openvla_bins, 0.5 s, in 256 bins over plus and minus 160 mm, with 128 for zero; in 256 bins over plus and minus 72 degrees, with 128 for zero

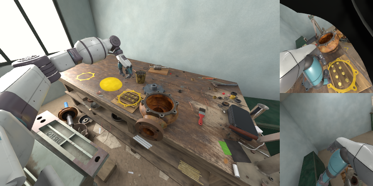R 727 -26 82, 65 7 75, 64 47 -60, 119, tips 21 -14 152, 30 130 154, 6 130 155. L -110 -127 741, -2 80 60, -83 -34 43, 10, tips 24 -37 133, 26 -80 135, 8 -55 93. Base. Head 32 38. Camera 569, 0 -79 -61

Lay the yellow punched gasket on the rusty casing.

128 128 128 128 128 128 255 128 128 128 128 128 128 128 128 128 91 153 169 129 129 127 21 128 128 128 128 128 128 128 128 128 128 128 128 128 128
